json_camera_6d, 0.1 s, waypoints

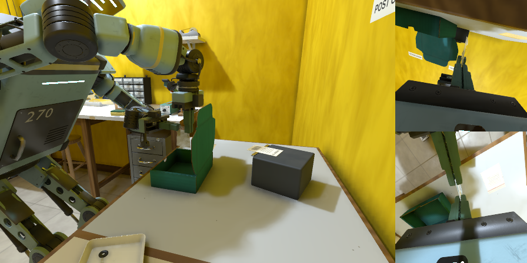R -29 -9 711, -1 96 27, 53 -23 82, 2. L -72 -15 737, 84 14 -52, 54 -23 81, 2. Base. Camera 1028, 0 -96 -26
{"right": {"position": [-0.029, -0.009, 0.711], "rotation": [-0.851, -0.150, 0.503, 0.525, -0.230, 0.819], "gripper": 0.002}, "left": {"position": [-0.072, -0.015, 0.737], "rotation": [0.000, 0.963, 0.268, 0.540, -0.226, 0.811], "gripper": 0.002}, "base": [0.000, 0.000, 0.000]}

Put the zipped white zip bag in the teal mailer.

{"right": {"position": [-0.024, -0.008, 0.706], "rotation": [-0.848, -0.138, 0.511, 0.529, -0.231, 0.816], "gripper": 0.004}, "left": {"position": [-0.077, -0.015, 0.739], "rotation": [0.001, 0.961, 0.278, 0.543, -0.234, 0.806], "gripper": 0.000}, "base": [-0.001, 0.000, 0.000]}
